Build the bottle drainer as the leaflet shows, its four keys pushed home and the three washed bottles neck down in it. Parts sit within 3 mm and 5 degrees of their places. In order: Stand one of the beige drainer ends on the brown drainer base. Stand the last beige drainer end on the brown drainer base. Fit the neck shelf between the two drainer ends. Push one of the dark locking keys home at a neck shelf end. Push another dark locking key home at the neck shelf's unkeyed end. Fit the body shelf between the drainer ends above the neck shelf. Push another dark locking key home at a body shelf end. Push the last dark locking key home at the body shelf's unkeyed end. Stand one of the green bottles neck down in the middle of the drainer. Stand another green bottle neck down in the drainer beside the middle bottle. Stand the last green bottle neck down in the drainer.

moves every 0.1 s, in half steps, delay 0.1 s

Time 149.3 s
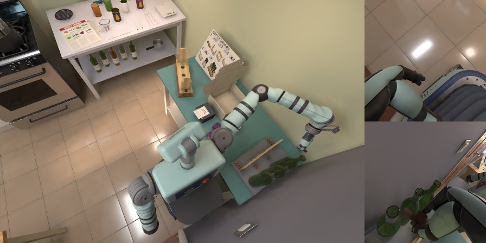C564 R658710323531595495434517427010t513523604i513554605m506538553e599677384 L448887262560562551555422530081t513510603i518411604m503410605e460775227

B507500500
B515500500
R494496506499500498500 B523500500
B530500499
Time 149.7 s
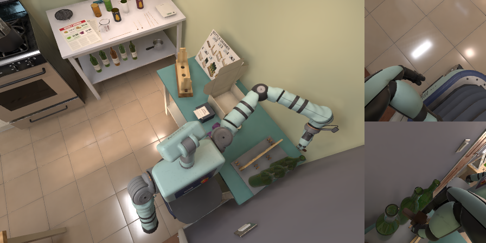C564 R656710326531595495434517427010t513523604i513554605m506538553e595677389 L445887266559562552555422530081t513510603i518411604m503410605e457775232

B537499499
R495496503 B544499500
B550500500
B555500499
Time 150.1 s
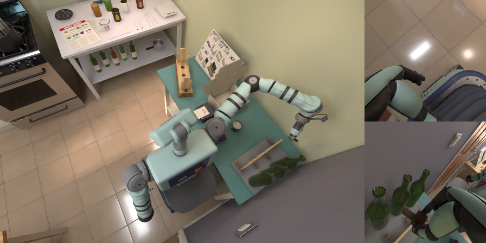C564 R647710342531595495434517427010t513523604i513554605m506538553e586677406 L437887282559562551555422530081t513510603i518411604m503410605e447775249

B560499499
B564499499
B566500499
B568500499
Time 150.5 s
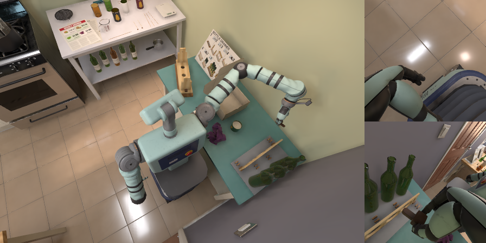C564 R634710366531595494434517427010t513523604i513554605m506538553e572677430 L423887306560562551555422530081t513510603i518411604m503410605e433775274

B569499499
B569499499
B568499499
B566500499
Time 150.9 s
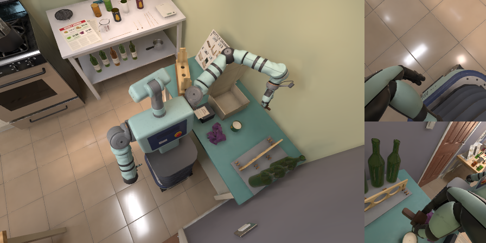C564 R619710392531595494434517427010t513523604i513554605m506538553e558677457 L408887333560562551555422530081t513510603i518411604m503410605e418775301

B564500499
B560499500
B556499500
B551500499
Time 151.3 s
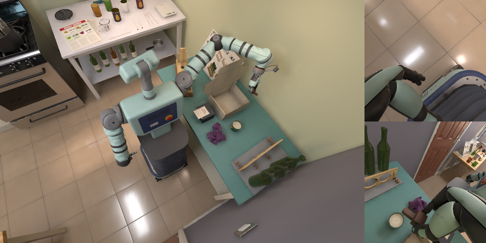C564 R605710417531595494433517427010t513523604i513554605m506538553e545677480 L394887358560562551555422530081t513510603i518411604m503410605e405775325

B545500499
B538500500
B532500500
B524500499
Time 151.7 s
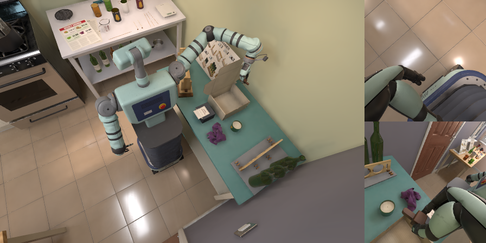C564 R596710432531595494433517427010t513523604i513554605m506538553e538677493 L385887373560562550555422530081t513510603i518411604m503410605e397775337

B516499499
B508499500
hold
hold
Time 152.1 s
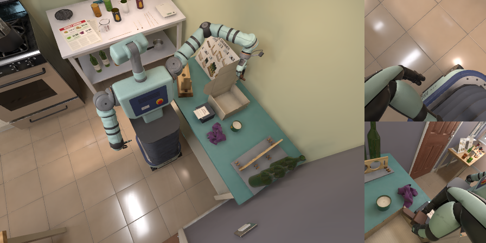C564 R593710439531595494433517428010t513523604i513554605m506538553e534677499 L382887380560562550555422530081t513510603i518411604m503410605e394775344

hold
hold
hold
hold
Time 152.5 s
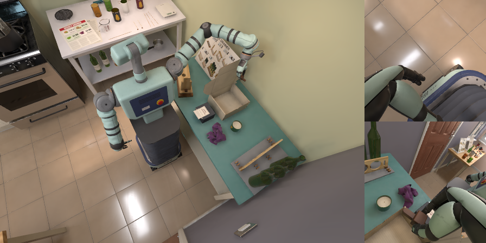C564 R593710438531595494433517428010t513523604i513554605m506538553e534677499 L382887380560562551555422529081t513510603i518411604m503410605e394775344

hold
hold
R510482517503500496500
R521464541505500493500
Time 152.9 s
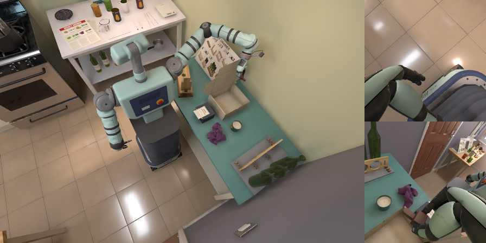C564 R594710439531595494433518428010t513523604i513554605m506538553e534677499 L382887380560562551555422530081t513510603i518411604m503410605e394775344

R526456563508502489500
R531452579509504488500
R529454589511504487500
R527460593511504487500
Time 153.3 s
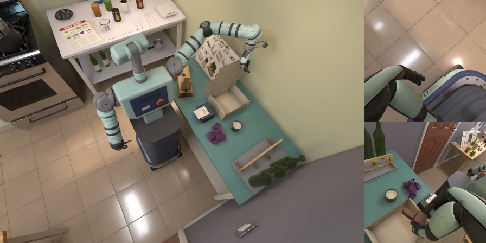C564 R601700454539592499433527430010t513523604i513554605m506538553e533674499 L382887380560562551555422530081t513510603i518411604m503410605e394775344

R521466594512504489500
R515470597512504489500
R511476602513504490500
R506484604516504491500
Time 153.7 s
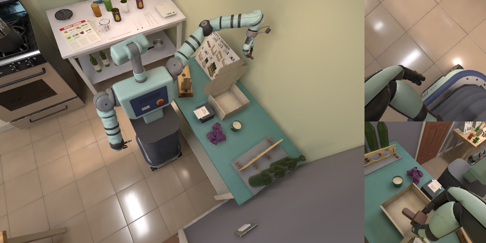C564 R605694476547588504434538435010t513523604i513554605m506538553e532672498 L382887380560562551555422530081t513510603i518411604m503410605e394775344

R498494602516506491500
R491502603515506494500
R484508603514506497500
R478514600512506498500e490502510
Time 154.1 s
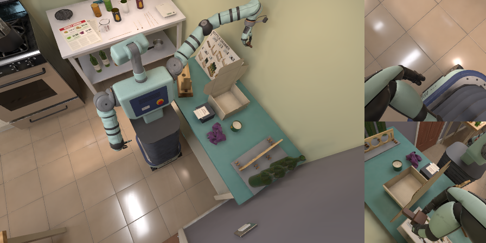C564 R605693500551585510433547443010t513523604i513554605m506538553e532673499 L382887380560562551555422530081t513510603i518411604m503410605e394775344

R470522597513508499500e483504514
R462530592513508499500
R455536587513506502500
R450542583512506505500
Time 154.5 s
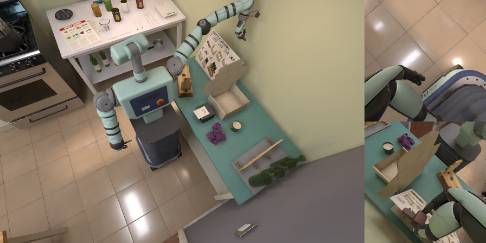C564 R598700521553584514430553451010t513523604i513554605m506538553e527676505 L382887380560562551555422530081t513510603i518411604m503410605e394775344

R446546576508508507500e465520531
R442548569507508505500t500507498
R436550561506508506500
R431554557505508509500
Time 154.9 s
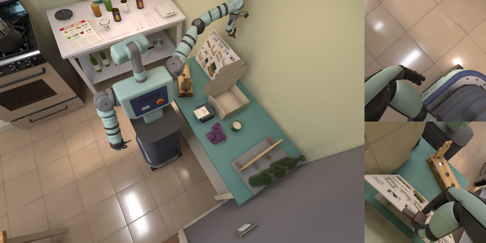C564 R586711538551585516426553458010t512523604i513554605m506538553e517682513 L382887380560562551555422530081t513510603i518411604m503410605e394775344

R430554551505508509500
R429556545503508510500
R425558538501510511500
R422556532501510511500e444530522
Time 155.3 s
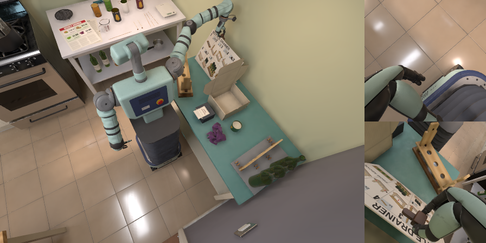C564 R570725550546587515420548465010t512523604i513554605m506538553e505691520 L382887380560562550555422530081t513510603i518411604m503410605e394775344

R420556529499508510500e441528517
R417556524497508511500e444534515
R417556519497508511500e445536512
R418556514497508511500
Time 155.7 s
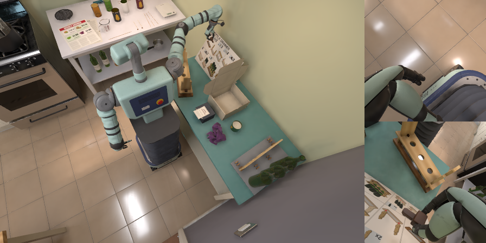C564 R552739556541591511414542470010t512523604i513554605m506538553e491699524 L382887380560562551555422530081t513510603i518411604m503410605e394775344

R415554508495510512500
R413554505495510512500e440524499
R413552500494508510500e441520497
R411550497492508511500
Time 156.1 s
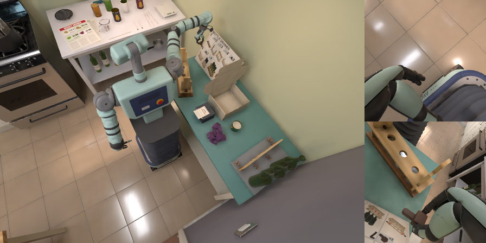C564 R532752558534594505409534475010t512523604i513554605m506538553e478706524 L382887380560562550555422530081t513510603i518411604m503410605e394775344

R411548493491510512500
R412548490490510510500
R410548486490508510500e443520484
R410544482490508510500e445514483
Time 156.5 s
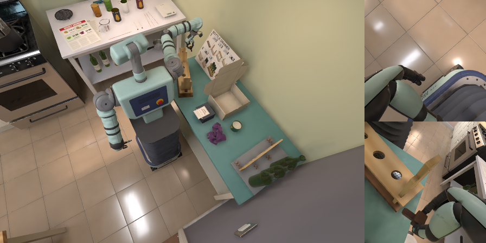C564 R512764556527596496405525480010t512523604i513554605m506538553e464712521 L382887380560562551555422530081t513510603i518411604m503410605e394775344

R409540477490510510500
R413538475487510510500
R426536475487508510500
R451534477489508509500
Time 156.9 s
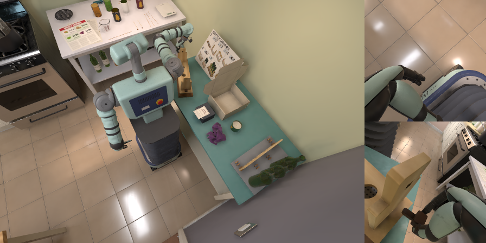C564 R492774551519597486403517485010t512523604i513554605m506538553e453718516 L382887380560562551555422530081t513510603i518411604m503410605e394775344

R501526486
R544516496
R553510500499500503500
R543504499
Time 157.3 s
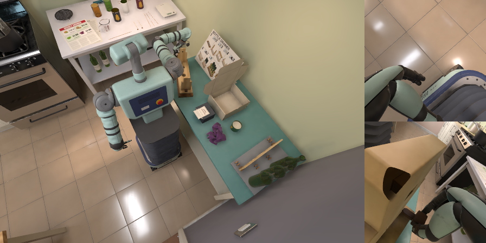C564 R493780549516597482402514487010t512523604i513554605m506538553e458720518 L382887380560562551555422530081t513510603i518411604m503410605e394775344

R524500498
hold
hold
hold
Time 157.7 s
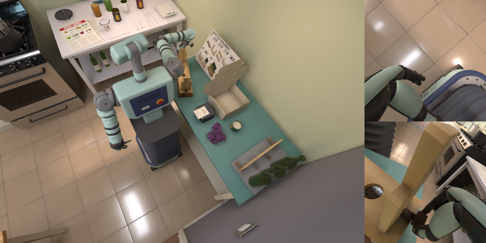C564 R498780549515597481402513487010t512523604i513554605m506538553e460721519 L382887380560562551555422530081t513510603i518411604m503410605e394775344

hold
R503498496
hold
hold
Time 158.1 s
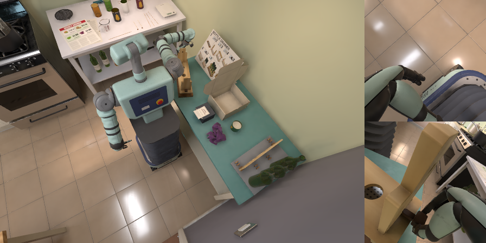C564 R498780549515597482402513487010t512523604i513554605m506538553e460721519 L382887380560562551555422530081t513510603i518411604m503410605e394775344

hold
R504500500498502501500
R509502500496504500500
R507502492496502500500
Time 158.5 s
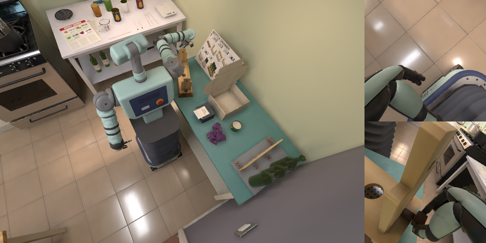C564 R498781549515597481402513487010t512523604i513554605m506538553e461721519 L382887380560562551555422530081t513510603i518411604m503410605e394775344

R505500484496500500500
R503498480493500499500
R503498480492500498500
R503498480493500499500
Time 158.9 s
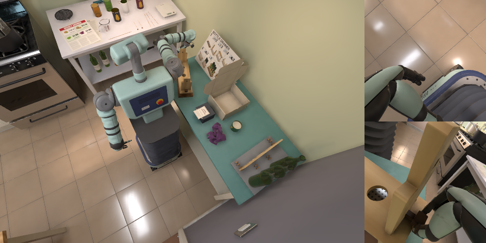C564 R499781546515596476402512488010t512523604i513554605m506538553e461721519 L382887380560562551555422530081t513510603i518411604m503410605e394775344

R502498483496500500500
R503496489
hold
R501496497
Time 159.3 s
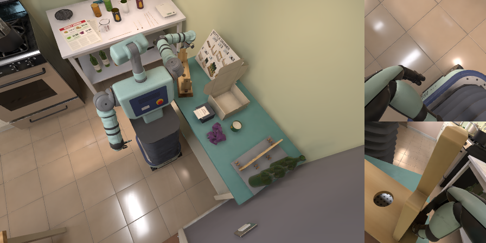C564 R500782543515595473402512487010t512523604i513554605m506538553e461720519 L382887380560562551555422530081t513510603i518411604m503410605e394775344

hold
Rt501505499i501493498
Rt500502500i500498500
Rt500499500i500501500
Rt500499500i500501500
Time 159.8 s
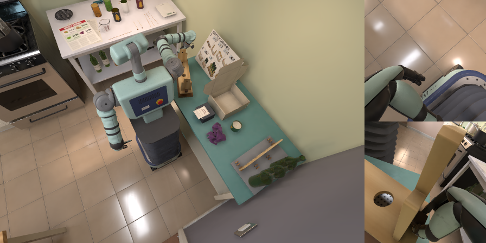C564 R500782543515595473402512487011t512523604i512555606m506538553e461720519 L382887380560562551555422530081t513510603i518411604m503410605e394775344

Rt500498500i500502500
Rt500497500i500502500
Rt500494500i500507500m500500501
Rt501494500i500507500m500499505
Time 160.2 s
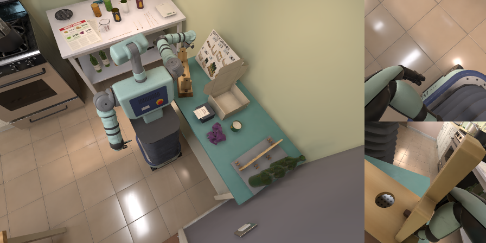C564 R500781543515595473402512487014t512521604i512556606m506538553e461720519 L382887380560562551555422530081t513510603i518411604m503410605e394775344

Rm500500505
Rm499500505
Rm499500505
hold
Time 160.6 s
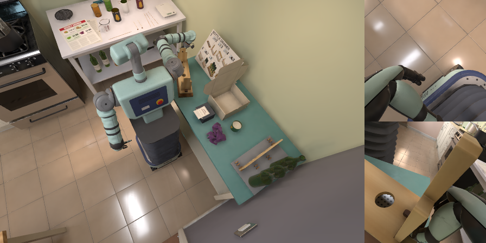C564 R500782543516595473402512487022t512515604i512563606m505537558e461720519 L382887380560562551555422530081t513510603i518411604m503410605e394775344

R500494500m500500502
R499476507m500500502
R499458514
R500456512
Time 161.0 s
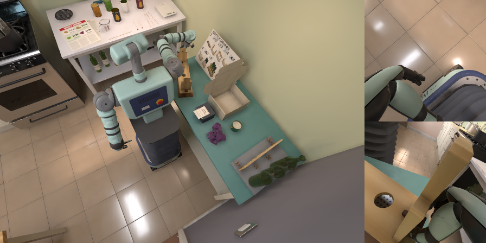C564 R500778545516595473402513487023t513515604i512564606m505537562e461717520 L382887380560562551555422530081t513510603i518411604m503410605e394775344

R498462505
R498476501
R500490500
hold
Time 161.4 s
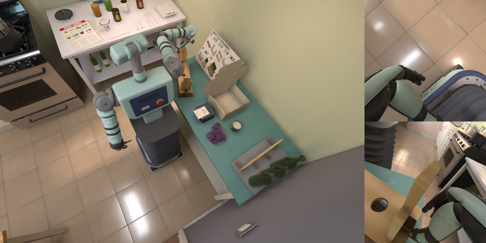C564 R499772546516595473402513487023t513515604i513564606m505537562e461712520 L382887380560562551555422530081t513510603i518411604m503410605e394775344

hold
hold
Rt500497501i500504501m500500504
Rt500490502i501512501m499503518
Rt500481501i501520500m498521536
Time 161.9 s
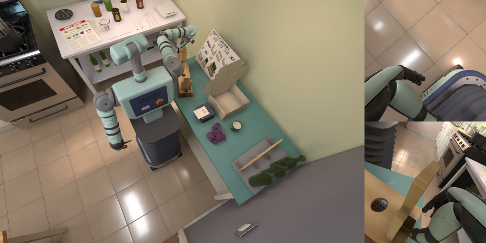C564 R499772546515595473402512487025t512514605i513566606m505536564e462712520 L382887380560562551555422530081t513510603i518411604m503410605e394775344

Rt500478499i504520498m499541538
Rt500483497m499549525
Ri504507498m500531510
Rm500519501
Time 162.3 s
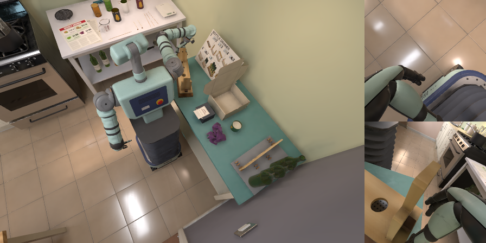C564 R499772546516595473402512487072t512493604i516586605m503570605e462712520 L382887380560562551555422530081t513510603i518411604m503410605e394775344

Rm500508500
R503494498t500502500i500498500m500498499
R516478507t500508501i500493500m500490499
R529458516t500513502i500490500
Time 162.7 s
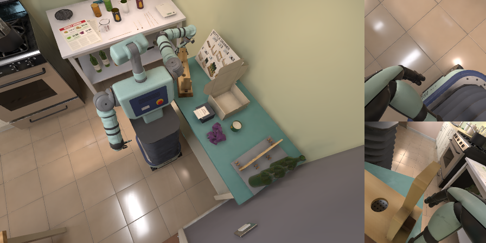C564 R500771547516595473402512487081t512491603i518584606m504586605e463711521 L382887380560562551555422530081t513510603i518411604m503410605e394775344

R539436520t500515501m500488500
R541418520t500513500i500492499m500488500
R527406512t500510499i500490499m500488500
R508400502t500511500i500489500m500488500
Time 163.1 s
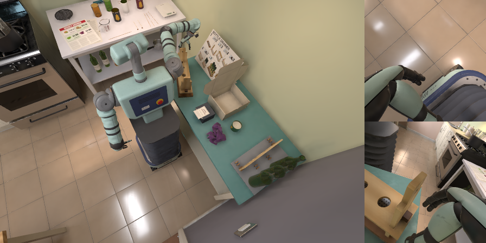C564 R508756551515595473402512487053t512506605i517573605m504571605e472697522 L382887380560562551555422530081t513510603i518411604m503410605e394775344

R485402490t500512500i500488500m500489500e498408480
R468408479t500511500i500493500m500495500
R451414470t500503500i500495500m500496500
R441422464t500503500i500496500m500498500
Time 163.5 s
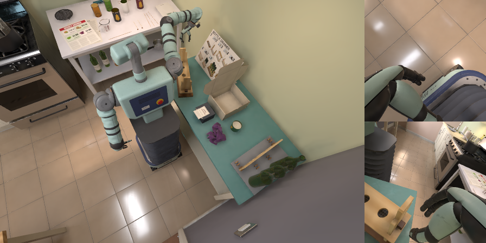C564 R504736549516595473402513487029t512518604i517561605m504560605e468678516 L382887380560562551555422530081t513510603i518411604m503410605e394775344

R435430461t501500500i500499500m500499500
R432436460t501506499i500496499m500498499
R432444460t500501500i500499500m500499500
R437454462t500504500i500497500
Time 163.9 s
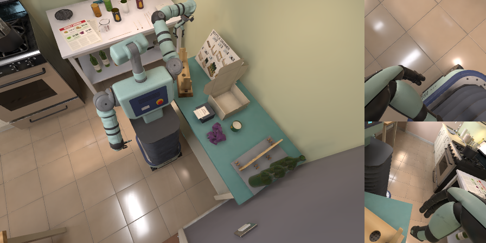C564 R489721541516595474402513488024t513521604i517558605m504558605e456666505 L382887380560562551555422530081t513510603i518411604m503410605e394775344

R452466472t500499501i500501501e475464459
R469478481
R485488490t500499500i500501500
hold
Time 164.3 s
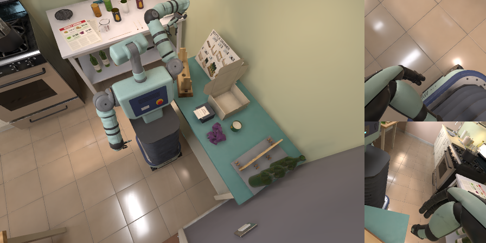C564 R480715535516595473402513487024t513521605i517558606m504557605e451661498 L382887380560562551555422529081t513510603i518411604m503410605e394775344

hold
hold
hold
B497501494
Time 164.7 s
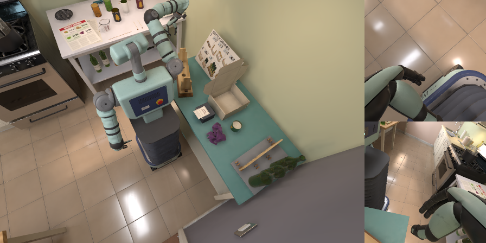C564 R480714535516595473402513487024t513521605i517558605m504557605e451661498 L382887380560562551555422530081t513510603i518411604m503410605e394775344

B491504483
B485507470
B479510459
B474512450
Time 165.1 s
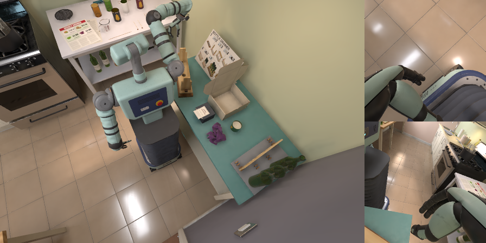C564 R487715530514595472401513492024t513521605i517558605m504557605e456661493 L381887379563562547557422527081t513510603i518411604m503410605e391775343

B469514441
B466516434
B464518429
B463519427
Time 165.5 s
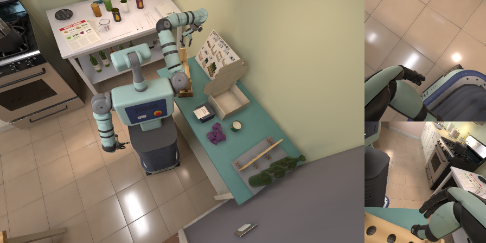C564 R512714501508595470402512513024t513521605i517558605m504557605e477661469 L377887376571562533561422514081t513510603i518411604m503410605e378775338

B462519426
B462518427
B464517430
R499498498 B467516435
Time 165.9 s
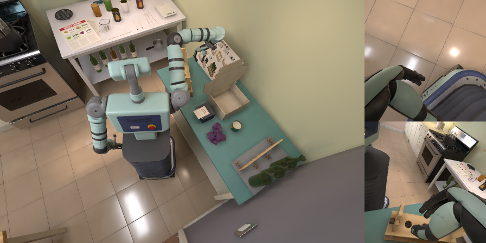C564 R532714464501595469407512535024t513521605i517558605m504557605e490661442 L372887373577562516563422500081t513510603i518411604m503410605e364775336

B471514443
B475512452
B480509462
B487506474
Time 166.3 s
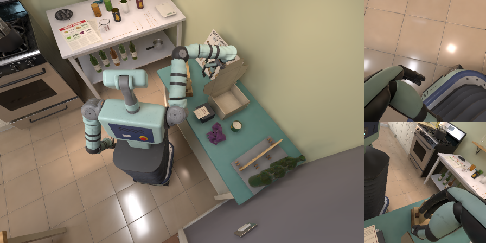C564 R540714434496595469414512550024t513521605i517558605m504557605e496661421 L368887371579562503562422490081t513510603i518411604m503410605e355775336

B493503485
hold
hold
hold
